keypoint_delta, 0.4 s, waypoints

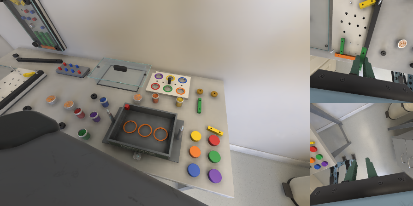R 428 246 -11, 0 100 0, 91 0 -40, 26. L -612 308 308, 1 100 0, 97 0 -25, 11. Base. Camera 427, 0 80 60, 100 0 0

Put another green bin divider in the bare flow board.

R500498500501501501501501501 L481560500494501503503501501 B500500500
